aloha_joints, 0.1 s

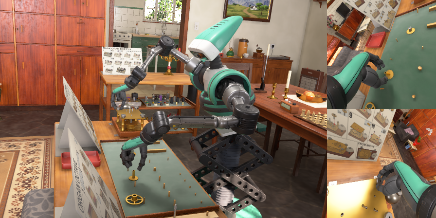R joints 140 24 -127 103 79 -70 106, 589 -93 114, 0 1 -100, 89 -46 -1, 16, tips 14 30 124, 24 62 125, 6 62 126, -10 42 56, -22 42 51. L joints 32 82 -15 81 109 -64 -48, 528 504 63, 0 0 -100, -81 58 0, 30, tips 15 -24 124, 24 -69 125, 6 -69 125, -10 -40 66, -22 -39 60. Torso joints 134. Base. Camera 603 1579 595, -15 -95 -27, -99 13 8
[0.562, 1.430, -0.254, 1.414, 1.900, -1.120, -0.845, 0.31, 0.015, -0.024, 0.124, 0.024, -0.069, 0.125, 0.006, -0.069, 0.125, -0.010, -0.040, 0.066, -0.022, -0.039, 0.060, 2.439, 0.413, -2.211, 1.798, 1.371, -1.225, 1.850, 0.17, 0.014, 0.030, 0.124, 0.024, 0.062, 0.125, 0.006, 0.062, 0.126, -0.010, 0.042, 0.056, -0.022, 0.042, 0.051, 0.134, 0.000, 0.000, 0.000]

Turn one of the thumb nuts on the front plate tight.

[0.563, 1.429, -0.254, 1.415, 1.899, -1.120, -0.844, 0.31, 0.015, -0.025, 0.124, 0.023, -0.069, 0.126, 0.006, -0.068, 0.125, -0.010, -0.040, 0.066, -0.022, -0.039, 0.060, 2.363, 0.259, -2.169, 1.590, 1.538, -1.508, 2.179, 0.02, 0.017, 0.047, 0.119, 0.022, 0.053, 0.123, 0.006, 0.053, 0.122, -0.011, 0.042, 0.057, -0.022, 0.041, 0.051, 0.134, 0.000, 0.000, 0.000]
